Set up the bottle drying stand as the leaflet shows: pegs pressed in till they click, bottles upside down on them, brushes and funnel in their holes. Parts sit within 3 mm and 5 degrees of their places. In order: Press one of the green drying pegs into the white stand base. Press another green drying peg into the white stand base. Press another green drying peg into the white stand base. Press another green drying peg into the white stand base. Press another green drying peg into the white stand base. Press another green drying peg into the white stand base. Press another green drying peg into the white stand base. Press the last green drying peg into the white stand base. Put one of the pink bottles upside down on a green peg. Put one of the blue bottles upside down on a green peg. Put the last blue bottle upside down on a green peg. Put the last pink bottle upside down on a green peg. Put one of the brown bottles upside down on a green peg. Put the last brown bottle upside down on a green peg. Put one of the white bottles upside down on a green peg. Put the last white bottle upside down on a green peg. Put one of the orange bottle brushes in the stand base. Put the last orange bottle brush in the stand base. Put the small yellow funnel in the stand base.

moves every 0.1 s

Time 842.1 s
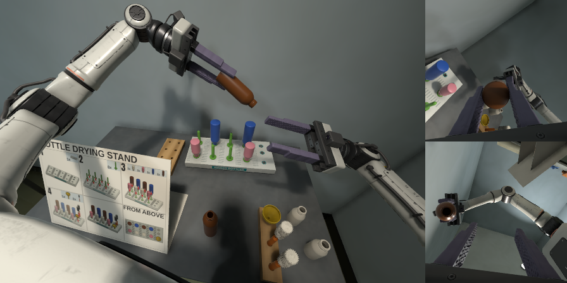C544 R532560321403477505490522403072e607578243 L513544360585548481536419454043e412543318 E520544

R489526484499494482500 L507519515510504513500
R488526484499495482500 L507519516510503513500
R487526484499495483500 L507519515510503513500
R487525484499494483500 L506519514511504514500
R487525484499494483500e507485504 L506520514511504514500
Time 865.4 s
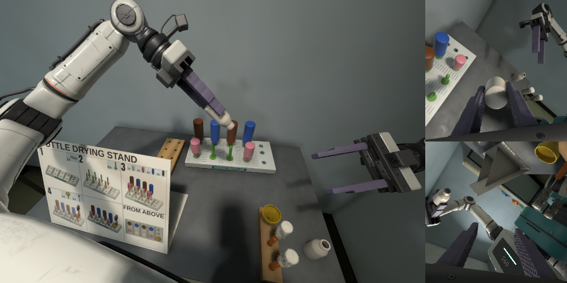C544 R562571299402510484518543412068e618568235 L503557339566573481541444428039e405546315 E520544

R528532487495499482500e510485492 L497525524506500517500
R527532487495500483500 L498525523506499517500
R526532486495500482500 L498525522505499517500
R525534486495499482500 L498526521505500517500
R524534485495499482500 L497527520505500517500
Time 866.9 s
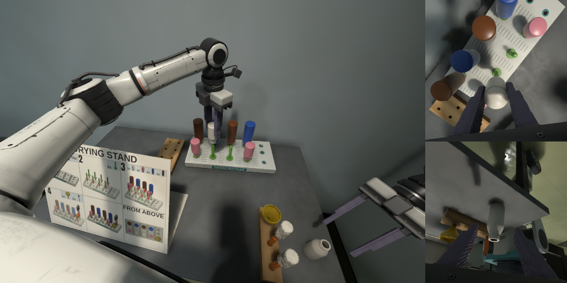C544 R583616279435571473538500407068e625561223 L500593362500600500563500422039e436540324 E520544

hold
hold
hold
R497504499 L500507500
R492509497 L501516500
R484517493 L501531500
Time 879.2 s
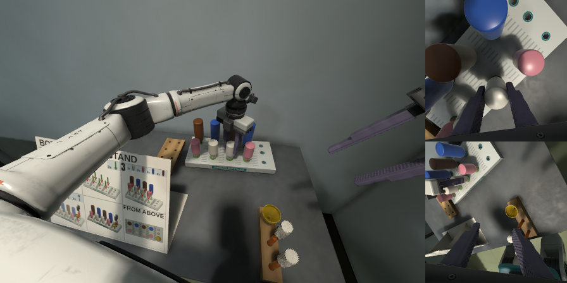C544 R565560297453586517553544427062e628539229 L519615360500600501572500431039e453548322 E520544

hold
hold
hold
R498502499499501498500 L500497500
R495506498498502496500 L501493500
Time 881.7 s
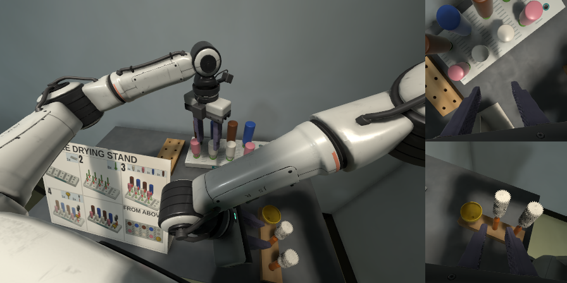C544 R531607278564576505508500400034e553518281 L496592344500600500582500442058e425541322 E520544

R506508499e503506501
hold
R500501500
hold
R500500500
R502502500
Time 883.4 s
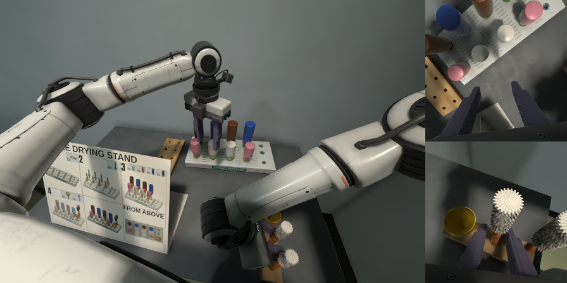C544 R545623279564577505509500400034e561526282 L496592344500600500582500442058e425541322 E520544

hold
R500500500
hold
hold
hold
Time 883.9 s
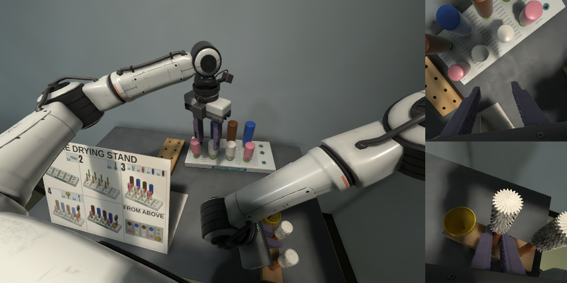C544 R545623279564577506509500400013e561526282 L496592344500600500582500442058e425541322 E520544

R500499500
R500495500
R500488500
R500478500500499500500
R500469502500497499500
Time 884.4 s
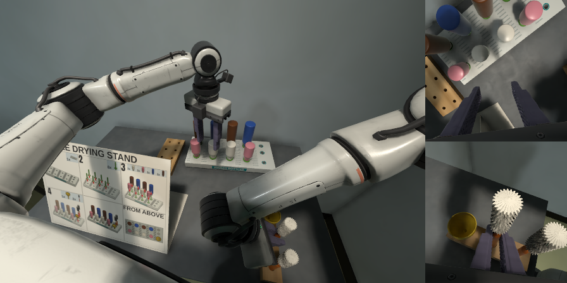C544 R545615280563577507510500401013e563522281 L496592344500600500582500442058e425541322 E520544

R501462511499493499500
R503458521498489499500
R504463530498488499500
R504470537499487499500
R505477542499487500500
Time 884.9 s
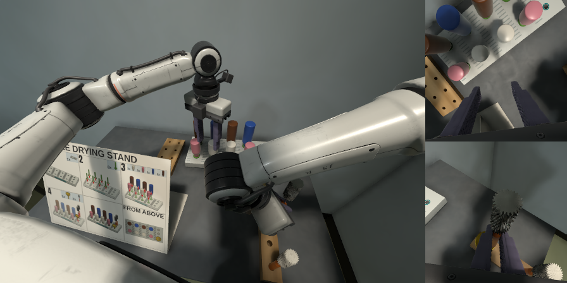C544 R546596295562577518531497405013e569508276 L496592344500600500582500442058e425541322 E520544

R506483545500487500500
R506487546500487500500
R506490547500487500500
R507493549500486500500
R508495550500485500500
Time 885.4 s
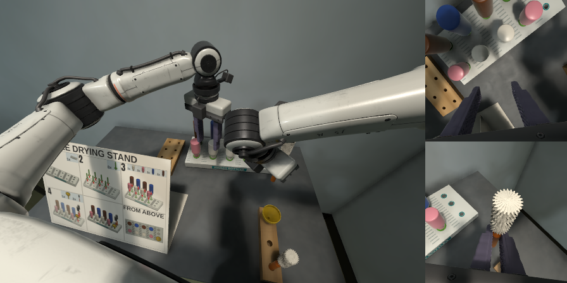C544 R550590321555577531554496416013e575506274 L496592344500600500582500442058e425541322 E520544

R508498551501485501500
R507501552501484501500
R507504552501483501500
R508506552501484501500e506509501
R508510551501484501500
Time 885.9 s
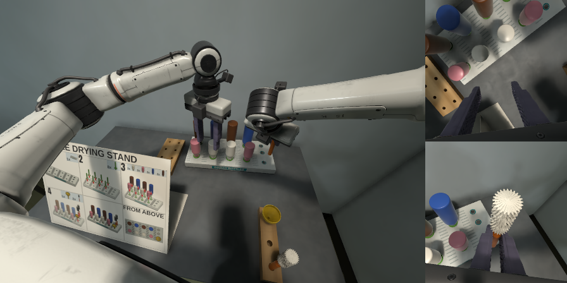C544 R555591350543578546576497435013e579510274 L496591344500600500582500442058e425541322 E520544

R506513551501483501500
R506517549502483501500
R506520546502483501500
R505523542502483501500
R503527537502484501500
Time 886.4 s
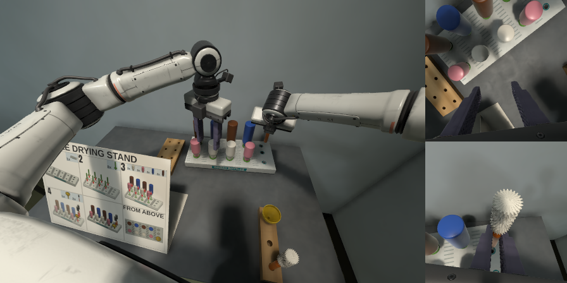C544 R558601375525577558592498462013e581522277 L496591344500600500582500442058e425541322 E520544

R501532528502485501500
R500533519502487501500
R500525509501492501500
R499516502
R498508499
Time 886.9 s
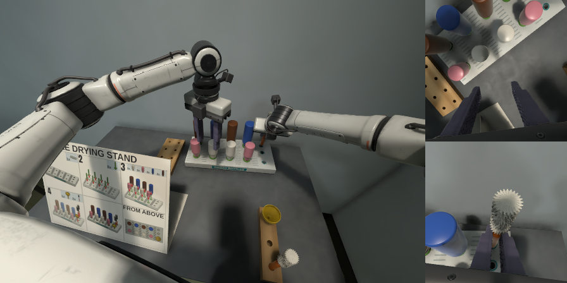C544 R559614382515577562597500477013e581534278 L496591344500600500582500442058e425541322 E520544

hold
R499500500500500500500
R500500500
hold
R501501501
R502501503
R501501502
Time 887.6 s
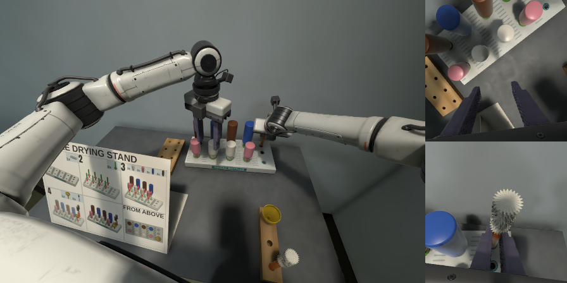C544 R559614383515577562597500477013e580534278 L496591344500600500582500442058e425541322 E520544

R500501500
R500504500
R500506500
R500507500
R500507500
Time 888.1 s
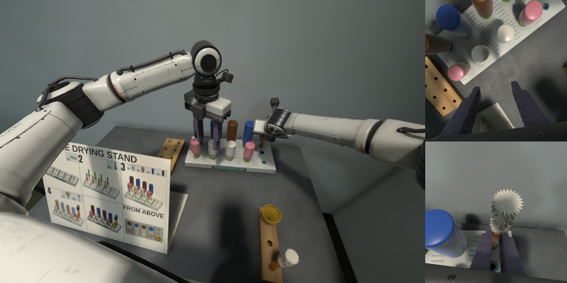C544 R559616383515577562597500477013e580536279 L496591344500600500582500442058e425541323 E520544

R500506500
hold
hold
hold
hold
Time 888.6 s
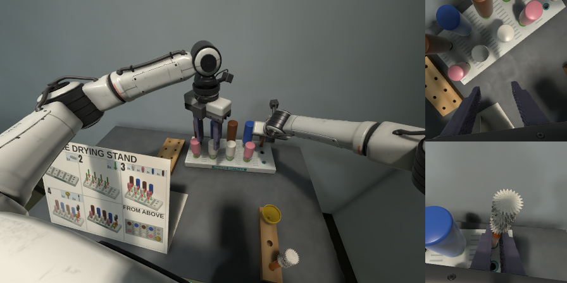C544 R559618383515577562597500477013e579537279 L496591344500600500582500442058e425541323 E520544

L500500500
R500501500
R500504500
R500507500
R500509500
R500509500
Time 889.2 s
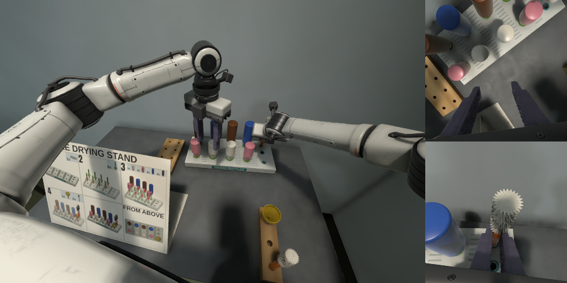C544 R559621383515577562597500477013e579538279 L496591344500600500582500442058e425541322 E520544

R500507500
R501504500500500500519
hold
hold
hold
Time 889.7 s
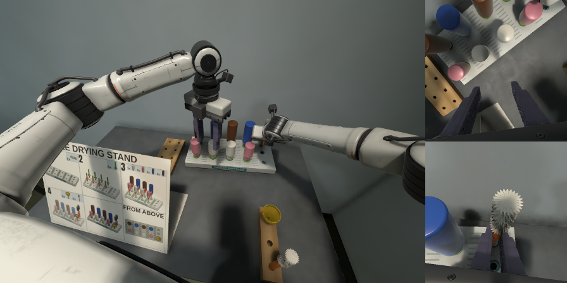C544 R559623383515577562597500477014e578540279 L496591344500600500582500442058e425541322 E520544

R500501500
hold
R499498498
R499493494
R498485489
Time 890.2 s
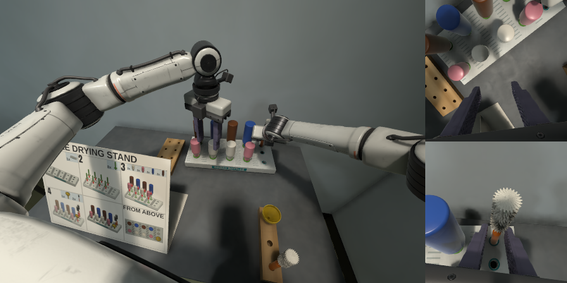C544 R559621382515577562597500477032e579538278 L496591344500600500582500442058e425541322 E520544

R495477482
R494473477500502500500
R495473476501506501500
R494476475501509502500
R493481473501512502500
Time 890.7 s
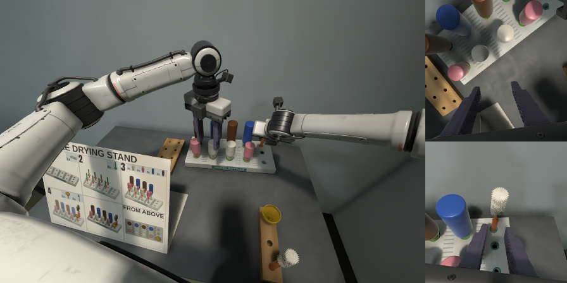C544 R556608370519576562595502469032e587525275 L496591344500600500582500442058e425541322 E520544

R492485470502515501500e496483499
R491489467501516502500e494485500
R490492463501517502503
R488494460501518502500
R487496459500518502500
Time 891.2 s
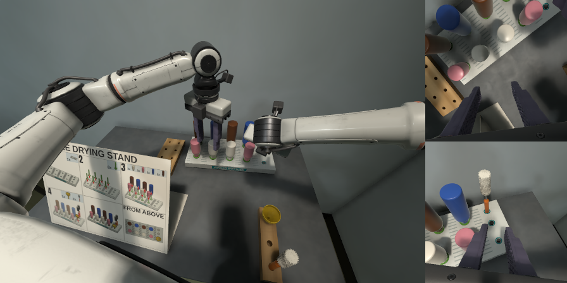C544 R551602350534575557582507443032e584518275 L496592344500600500582500442058e425541322 E520544

R487498457499518502500
R487499455499518502500
R487499454499518501500
R486500453499519501500
R486501453499519501500
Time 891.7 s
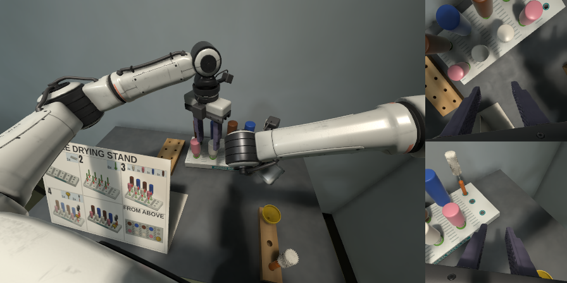C544 R545601328547576544560509421035e576518277 L496592344500600500582500442058e425541322 E520544

R486501452498519501500
R485502452498518501500e476498505
R485502452498518500500e472493504
R485502451497519500500e475496503
R485503451497519500500e475495502
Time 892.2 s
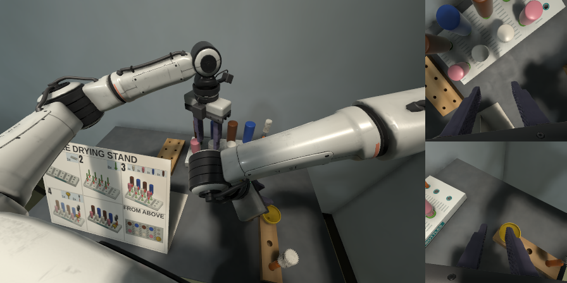C544 R537601302558578525530508405035e564517280 L496592344500600500582500442058e425541322 E520544

R486503452497518500500e476496501
R486504451496518499500
R486505451496518499500
R490507457496517499500
R496510465497516499500
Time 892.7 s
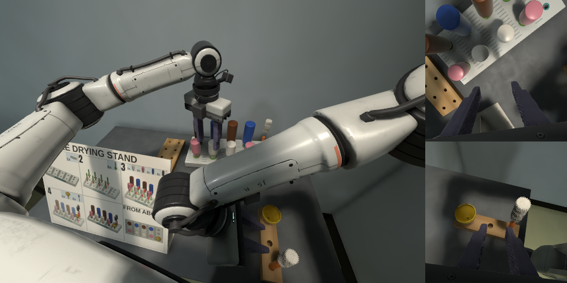C544 R529604274563577497493502400035e554519281 L496591344500600500582500442058e425541322 E520544

R500511476497511499500
R504510488498505499500
R504507497
R502503500
hold
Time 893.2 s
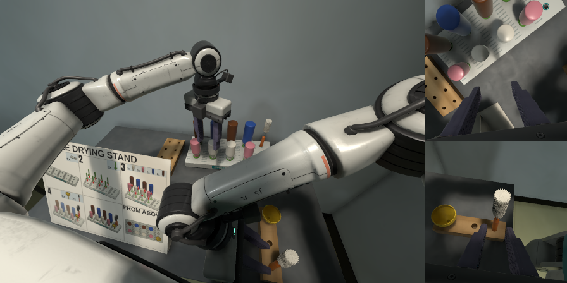C544 R530608267564576489483500402035e554523282 L496591344500600500582500442058e425541322 E520544

hold
R504504500
R508509499
R515518497
R521526496
